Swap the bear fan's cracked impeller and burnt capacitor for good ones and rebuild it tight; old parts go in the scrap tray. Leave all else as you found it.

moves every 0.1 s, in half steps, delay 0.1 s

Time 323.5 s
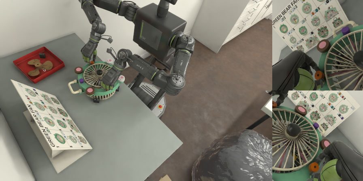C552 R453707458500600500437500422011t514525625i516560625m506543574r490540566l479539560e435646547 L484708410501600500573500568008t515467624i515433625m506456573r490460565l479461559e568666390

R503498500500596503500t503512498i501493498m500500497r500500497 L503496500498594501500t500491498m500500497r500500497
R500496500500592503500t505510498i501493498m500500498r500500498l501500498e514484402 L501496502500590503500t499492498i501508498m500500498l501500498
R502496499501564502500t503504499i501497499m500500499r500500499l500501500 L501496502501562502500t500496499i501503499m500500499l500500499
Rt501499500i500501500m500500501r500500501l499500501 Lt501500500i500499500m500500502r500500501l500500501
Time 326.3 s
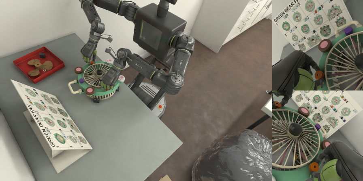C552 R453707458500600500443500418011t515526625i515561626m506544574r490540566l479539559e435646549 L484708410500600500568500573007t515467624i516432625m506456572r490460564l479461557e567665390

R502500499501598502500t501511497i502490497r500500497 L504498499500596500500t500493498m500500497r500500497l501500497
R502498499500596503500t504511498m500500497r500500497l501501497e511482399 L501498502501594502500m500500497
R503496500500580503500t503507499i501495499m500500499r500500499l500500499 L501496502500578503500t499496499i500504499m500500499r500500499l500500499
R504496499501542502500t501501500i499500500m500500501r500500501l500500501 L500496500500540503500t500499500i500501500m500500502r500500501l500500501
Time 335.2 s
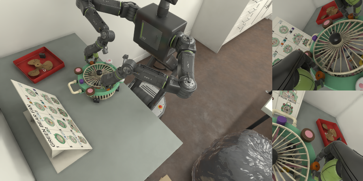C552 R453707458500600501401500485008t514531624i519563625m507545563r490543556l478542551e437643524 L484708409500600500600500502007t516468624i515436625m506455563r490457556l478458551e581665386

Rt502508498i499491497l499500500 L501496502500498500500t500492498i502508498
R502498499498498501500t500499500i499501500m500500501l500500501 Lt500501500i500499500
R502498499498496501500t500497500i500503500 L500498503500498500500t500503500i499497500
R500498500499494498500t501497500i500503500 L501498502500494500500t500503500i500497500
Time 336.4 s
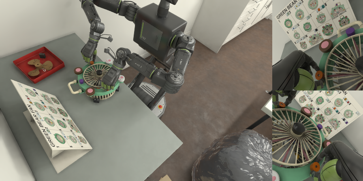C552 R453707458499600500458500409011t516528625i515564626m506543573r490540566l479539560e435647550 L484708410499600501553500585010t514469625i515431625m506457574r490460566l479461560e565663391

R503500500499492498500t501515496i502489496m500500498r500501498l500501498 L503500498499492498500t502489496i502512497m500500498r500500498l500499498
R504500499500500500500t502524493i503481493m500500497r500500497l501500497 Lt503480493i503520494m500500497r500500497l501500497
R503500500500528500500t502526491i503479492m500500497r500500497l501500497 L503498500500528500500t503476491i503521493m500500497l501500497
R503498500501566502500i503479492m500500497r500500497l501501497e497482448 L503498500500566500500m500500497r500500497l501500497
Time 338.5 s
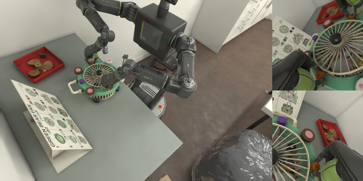C552 R453707458500600500401500485009t513530624i515563625m506545563r490542556l478542551e437643524 L484708409500600500600500502007t519467624i515434625m507455563r490457556l478458551e581664386

R501498502500496500500t500496500i500504500 L501498502500498500500t500502500i500498500
R501498502500474500500 L503498500500474500500
R501498502499440498500e490502562 L503498500499438498500
R501500504499416498500t501498500m500499505r500499502l501498502 L502498503499416498500
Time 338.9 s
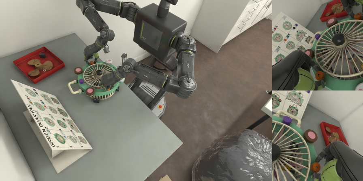C552 R453707457500600500405500470015t512526624i515567625m506545563r490541556l478542550e437643526 L484708409500600501599500517011t519470624i515432625m507455563r490458556l478458551e580664387

R499498506499410498500t502502500m500499510r500499506l501498505 L500498503500410500500t497500500i500499500m500501503r500500502l500501502
R500500503500408497500t502506500i500496500m500499511r500499510l501498509e497518595 L498498501500408500500t496496500i500498500m500501512r500501510l501502509e433490518
R500500500499408498500t502505500m500500507 L500500500499408498500
R503500500499432498500t501500500i500496500 L502498499499432498500r500501507l501501506
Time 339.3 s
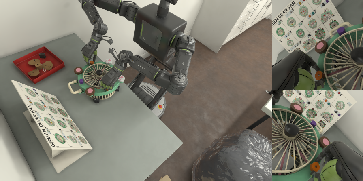C552 R453707458500600501444501417011t515528625i515566625m506543573r490540564l479539558e435646545 L484708410500600501566500575010t516468624i515430625m507457570r490460562l479460556e570662389

R500500500499468498500i501495500l500500501 L503498498499468498500t501496498i501505499m500500501r500500502l500500501
R502500499499490498500t499502500i500499500 L503498498500490500500t502487495i502514497m500500497r500500498l500500498
R504500499500496500500t500513497i501491497m500500498r500500498l500500499 L503500498500496500500t503479492i503522494r500500497
R504500502500522500500t501523493i502484494m500500497r500500497l500500497 L502498499500522500500t502478492m500500497r500500497l501500497
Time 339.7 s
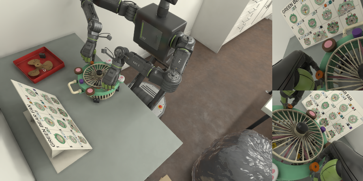C552 R453707458499600500465500406011t516527625i515563625m506543574r490540566l479539560e436648553 L484708410500600500547500588007t515467624i516434624m507456572r490460565l479461558e562662392

R504500502500560500500t502527491i504479492m500500497r500500497l501500497e498486456 L503498500499560498500m500500497r500500497
R504498499501584502500t503524491i504479492m500500497r500500497 L503498500500584500500t502478492m500500497r500500497l501499498
R502498499501592502500t505524491m500500497r500500497l501501498 L503498500501592502500i503520494m500500497r500500497l500500498e571500479
R502498499500574503500t508524491i502479491m500500497r500500497l500500498 L501498502500574503500t497480492i504520493m500500497r500500497l500500498
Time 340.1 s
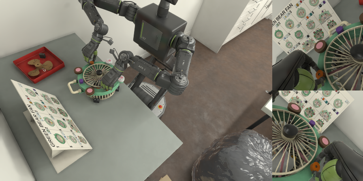C552 R453707458500600500427500431007t511530624i517562625m506544570r490540562l479539557e435645545 L484708409501600500581499559005t520465624i515433625m507456568r490460561l479460555e571663389

R502496499500538503500t510524492i502479492m500500497r500500497l500500498 L501496504500538503500t494480492i504521493m500500497l500500498
Rt512524492m500500497r500501497l500500498 Lt492481492m500500497r500499497l500499498
R500496503
Rt512525491i502480492m500500497r500501498l500501498 Lt491481492m500499498l500499498
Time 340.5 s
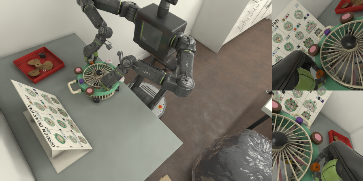C552 R453707458500600500413500452007t510530624i517561625m507544567r490541559l479540554e436644535 L484708409500600500593500537005t522465624i515433625m507456565r490459558l479460553e578663387

R502498499500520500500 L499498506500522500500
R502496499500556500500e511486437 L499498506500558500500t490481492r500499499l500499499
R504496499501566502500t511525491i503481493m500501498r500501499l500501499 L499498506500566500500e517496496
R503496498501538502500 L502496506501538502500
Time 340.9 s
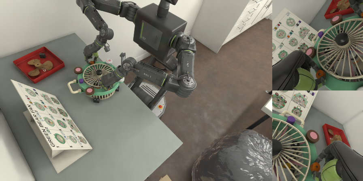C552 R453707458500600500403500475008t511530624i515561625m507544564r490541557l478541552e436643529 L484708409500600500599500512005t520465623i515433625m507455563r490459556l478459551e580663387

R500496500500512500500t513525491l500501499 L503496498t493482492i503521492r499498499
R500496500r499501499 L502496499500502500500
hold
hold
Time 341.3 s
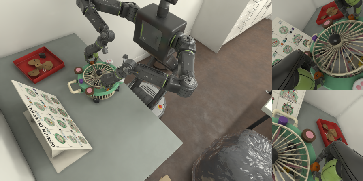C552 R453707458500600500401500484008t511530624i515561625m507545563r490542556l478542551e438642525 L484708410499600500600501502004t518464623i515434624m507455563r490457556l478458551e581663386

Rt508515496i502489496 L500496497500498500500t496490497i503512497
R500496500500500500500t501501500i500499500 L499496496t499499500i500501500
R500496500500498500500t500498500i500502500 L501496494499496498500t500502500i500498500
R500496500500492500500t501496500i500504500 L502498496499490498500i499497500
R500498500500462500500t501497500i500504500 L502498499502462499500
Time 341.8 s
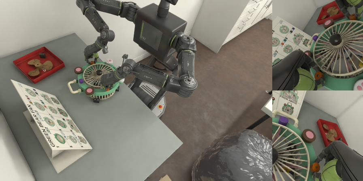C552 R453707458500600500401500484011t510527624i516563625m507545563r490542556l478542551e437642525 L484708410500600500600500503007t519467624i515433625m507455563r490457556l478458551e581662387

R501500502500432500500 L503498500502432499500i500499500
R502500503499416498500e489514588 L501498502499416498500
R501498504499410498500t504507500i500497500m500499511r500498510l501497508 L500498503499410498500t496501500i501501500m499501511r500503510l501503509
R500500503499410498500t504503500m500499512 L501498502500410500500t498491498i502510498m499501509r500503509l501502507
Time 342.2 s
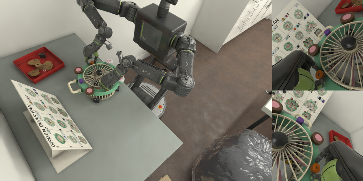C552 R453707457500600501417500444016t511524624i516566625m507545563r490542556l478542551e436644537 L484708409500600501589500545009t518468624i515430625m507455563r490457556l478458551e576661387

R500500500499412498500i500496500e503518574 L501500502499414498500t500482494i503518495m500500504r500501504l501501503e428490525
R500500500499442498500i500497500l500500502 L500500500499442498500t502479492i503521493m500500497r500500497l501499498
R503500500499476498500t500503499i500501500 L502498499499474498500t504479492i502521493r500500497
R504500499499492498500t500509498i500495498m500500499r500500499 L506498498500492500500t507479492m500500497r500500497l500500498
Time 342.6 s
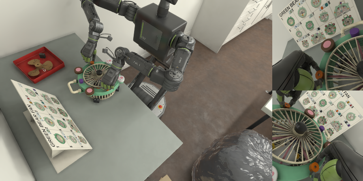C552 R453707458499600500462500408012t516526625i516563625m507544574r490540566l479539559e436647552 L483708410500600500550500586006t512466623i517434624m506456570r490459562l479460556e563660392

R504498499500500500500t501518495i502487495m500500497r500500497l501501498 L506498498500500500500t508479492i501519494m500500497r500499497l500500498
R503498500500532500500t502526492i504479492 L504500499499532498500t509479492m500500497l500500498
R503498500501570502500m500500497r500500497l501500497 L504500499499568498500
R504498499501590502500m500500497r500500497l501500498e498478420 L506498498500588500500m500499498r500499498l500499498e572502478
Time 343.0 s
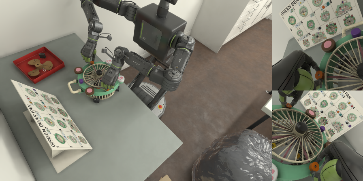C552 R453707458500600500456500410009t515529624i516561624m507544572r490541564l479540558e436647551 L483708410500600500555500583006t512466623i516434624m506457566r490459559l479460554e564660391

R503498498500592503500t505523492m500500497l500500498 L504498499501592502500
R502496499500562503500t510523492m500500497r500500497l500500498 L501498502501562502500t501480493m500499498r500499498
R501496502501526502500t514523492m500500497l500500498 L498498504500526503500
Rt517523492m500500497r500501497l500501498 Lt495482493i504520493r500499499l500499499
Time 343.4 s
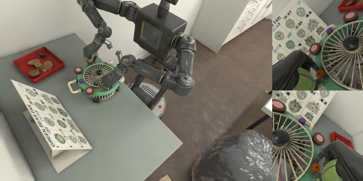C552 R453707458500600500414500449006t505530623i519559624m507544568r490540561l479540555e436644536 L484708408500600500592500539005t522465623i515433625m506456564r490458557l478459552e577661387

R501496502500502500500t519523492m500500497r500501497l500501498
hold
R502496499500504500500t520524492m500501498r500501498l500501498 L501498507503502500500t494482493i504521493
R502496499500532500500 L501498507502532499500
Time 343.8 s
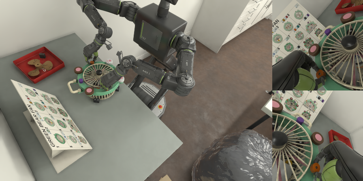C552 R453707458500600500413500451006t506530623i519559624m507544565r490541557l478541552e436644535 L484708409500600499593501537005t522465623i515433625m506455563r490457556l478458551e577661387

R502496499500566500500e514488428 L501498507500566500500t493482493e520498497
R503496498500560503500 L501498504501560502500
R503496498500528503500 Lt494481492i504522492e507492499
R502496499 L502498499500506500500
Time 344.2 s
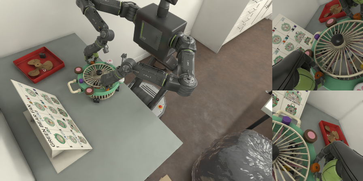C552 R453707458500600500402500482007t506530623i520559624m507545564r490542556l478541551e437642525 L484708410500600500600500504004t520464623i516434625m506455563r490457556l478458551e580661387

hold
Rt516523493m500500499r500501500 Lt495483494i502519494
Rt509510498i499492497 Lt497492498i500509498
R502496499500500500500t500499500i500501500m500500501r500499500 L504498499500498500500t500501500i500499500
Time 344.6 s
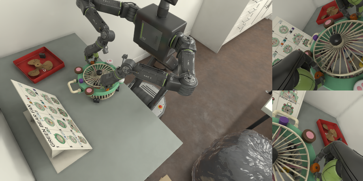C552 R453707458500600500401500484007t506530623i520559624m507545563r490542556l478541551e437643525 L484708410500600500600500502004t520464623i516435625m506455563r490457556l478458551e580660387

Rt501497500i500503500m500500501r500499500 Lt500502500i501498500
R501496502500498500500t502496500i501505500 L504498499500496500500
R501496502500472500500 L503498500500476500500
R501498502502436499500i500501500e489504563 L501500502500448500500t494503500i498498500m500501505r500502505l501502504
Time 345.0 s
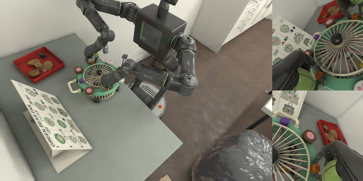C552 R453707458500600500402500480013t505526623i520563624m507545564r490542556l478541551e437643525 L484708409500600500600500507008t521466624i517431625m506455563r490457556l478458551e581660387

R501500504500416497500i500499500 L502498503500430500500t495496499i499506499m500501510r500503509l501503508
R501500504499410498500t508503501i498501501m500499505r500499504l501498504 L501498502500424500500t497491498i500510498m500500505r500501505l501501504
R502500503499408498500t509505501i495502501m499499510r500499510l501498509e498520591 L501498502500444500500i501511498m500499499r500499498l500499499
R503498500499410498500t507502501i495501501r500499509l501498508 L501498502499476498500t501489497i501512497m500500497r500500497l501499498
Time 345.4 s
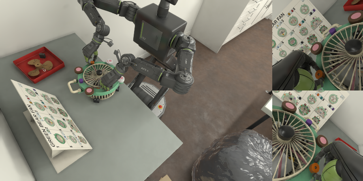C552 R453707458499600501432500427014t510525624i519564625m507544567r490541559l478540553e435645541 L484708409499600500585500553007t515466623i515432625m506456570r490459562l479460556e575658388

R502498499499436498500t503500500i497498500 Lt503488496i502513497m500500497r500500497l501499498
R502500499499470498500i500496500m500500502 L504498499500500500500t504487496i502514497m500500497r500499497l500499498
Ri501495500 Lt504486495i502514496r500499497
R503500500499498498500i501495500 L503498500i501515496m500499497l500500498
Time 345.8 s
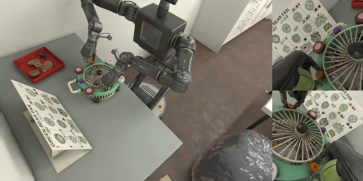C552 R453707458499600500464500407013t514525624i515563625m506544574r490540566l479539560e436648552 L484708409500600500581500558006t515465624i516432625m506456565r490458558l479459553e573657388

R504500502500524500500t501506499i501496499l500500499 Lt503484494i501516495r499499498l500500498
R504500502501562502500t501510498i501494497m500500498r500500498l500501498e497484451 Lt504482493i502519494
R503500500501586502500t502512498i501492497m500500497r500500497l500500498 Lt505479492i503521493
R504498499501594502500t503512497i501491497m500500497r500500497l500500497 Li503522493
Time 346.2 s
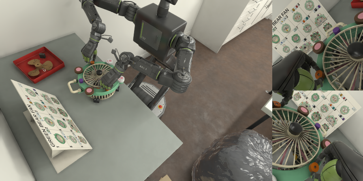C552 R453707458500600500439500421011t512526624i516560625m506544573r490540565l479539558e435647549 L484708409500600500582500558006t515465623i516433625m506455563r490457556l478459551e573658388

R504496499500572503500t506513497i501490497m500500497r500500497e504482422
R502496499500536503500t507514497i501489497m500500497l501501498
Rt509515497i501488496m500500497r500501498l501501498
Rt510516496m500500497r500501498l500501498
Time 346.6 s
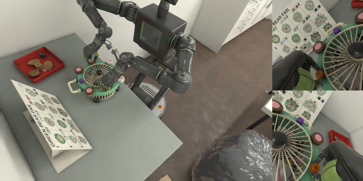C552 R453707458500600500413500451009t509527624i516559625m506544569r490540562l479540556e436643535 L484708409500600500582500558006t515465623i516433625m506455563r490457556l478459551e573658388

R503498500t511518496i502487496m500500497
Rt511519495i502486495r500501498l500501499
Rt511520495m500500498l500501499
Rt512521494i502484494r499501498 L504500502
Rt512522493i503483493l500500499
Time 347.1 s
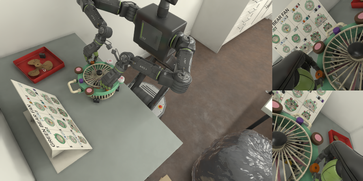C552 R453707458500600500413500451009t510527624i516559625m506544566r490542559l478541553e436643535 L484708409500600500582500558006t515465623i516433625m506455563r490457556l478459551e573658388

Rt513524493m500501499l500500499
Rt513525492i503481492m500501498r500501499l500500499 Lt506479492
hold
R503498500500510500500
R503498500500544500500t513526491i502480491m500500499r500500499l500500499
R503496498501570502500
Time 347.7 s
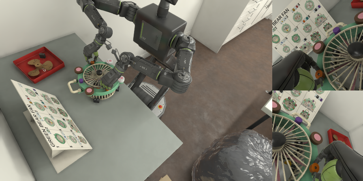C552 R453707458500600500409500458009t510528624i518559625m506545563r490543557l478541552e436643534 L484708409500600500582500558006t516465623i516432625m506455563r490457556l478459551e573658388

R503496498501550502500t516526491
R505496496498518501500i503481492r500501499
hold
Rt519525492i503482493
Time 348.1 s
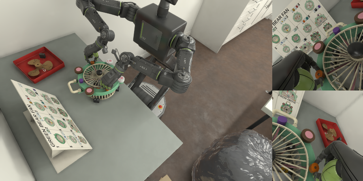C552 R453707459500600500401500485007t508529623i516558624m506545563r490543556l478541551e437643525 L484708409500600500582500558006t516465623i516432625m506455563r490457556l478459551e573658388

Rt514518495i502487495 Lt504485495i501515496
Rt504505499i500496499 Lt501496499i500505499
R503496495500502500500t500498500i500501500 Lt500501500i500499500
R503496495t500496500i500503500 Lt501503500i501497500
Rt502495500i500506500m500500501r500499501 Lt501507500i501495500m500500501
Rt506491501i499512500m500501504r500498504l501498503 Lt500514500i500493500m500501505r500503503l501502503
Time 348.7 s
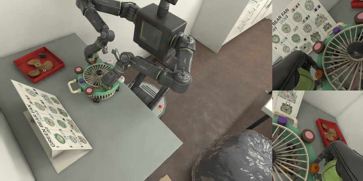C552 R453707458500600500401500486012t506526623i516561625m506545563r490543556l478541551e437643524 L484708409500600500582500558009t515466624i516430625m506455563r490457556l478459551e573658388

R503494500t508492501m500499507r500499504l501498505e502492499 L503494500t500511501i499495500m500502507r500502506l501502505
R501482502t506497501m500499504r500499504l501498505e502486503 L501482502i499501500m500501507r500501505l500501504
R500470503500498500500t503501500m500498506l500500502e502484509 L503468500m500500506r500500503l500500502
R495456507498494501500m500499505r500500502l500500502e502484519 L507456497r500500502l500500502
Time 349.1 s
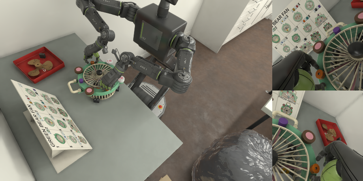C552 R453706458500600500401500486025t514518624i515572625m506544569r490542560l478539556e438641524 L484707409500600500582500558023t515479624i516424625m506457570r490460561l478461555e573657388

R490450513500490500500r500500502e500480536 L515450493500498500500r500500502
R477458526500482500500t500501500r500500502 L529458485m500500501r500500502
R463470537499472498500r500500502l501500502 L542470476500496500500r500500502l501500502
R449478551499460498500m500500501r500500502 L559482468500494500500m500500501r500500502
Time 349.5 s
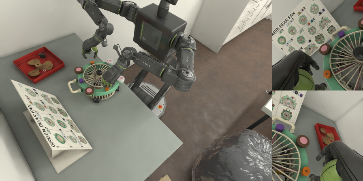C552 R450697461500600500403500478023t515520624i515573625m506543573r490541563l478539557e437638533 L487698407500600500581500559023t515479625i515427626m506456573r490460563l478461557e577653388

R439482559500452500500 L573488460500492500500r500500502
R439486559500452500500r500499501l500500501 L584490451500492500500l500500501
R444488555500456500500r500499501 L590490449500492500500r500500501e598504501
R452488546500462500500 L594492445500490500500e602502508
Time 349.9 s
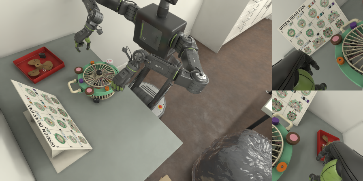C552 R438693472500600500415500448022t515521624i515573625m506543574r490541565l479539559e438645560 L502695399499600500578501563022t515479625i515427626m506457574r490460565l479461559e593653386

R463488537500468500500 L594490445500490500500e598502517
R473492527500476500500 L593492446502492499500
R482496519500486500500 L590492449500492497500
R492498509500492500500 L582490452499492498500
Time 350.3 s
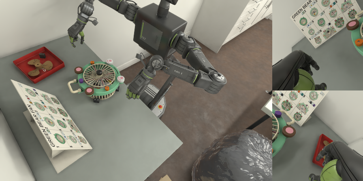C552 R429691481500600500430500429022t515521624i515573625m506543574r490540566l479539560e442652575 L522693387499600500573500568022t515479625i515427626m506457574r490460566l478461559e616654389

L572492458500492500500
R501498502 L559494465500494500500
L547494473500496500500
L535494483500496500500
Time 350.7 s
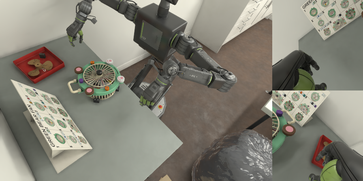C552 R427691482500600500432500426022t515521624i515573625m506543574r490540566l479539560e443653577 L538692378499600500569500572022t515479625i515427626m506457574r490460566l478461559e631657395

L524496488
hold
hold
hold
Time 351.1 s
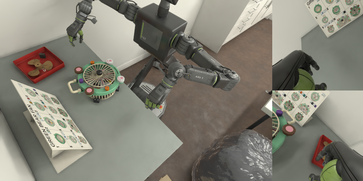C552 R427691482500600500432500426022t515521624i515573625m506543574r490540566l479539560e443653577 L543691375499600500568500573022t515479625i515427626m506457574r490460566l478461559e635658398

hold
hold
L500498500
hold
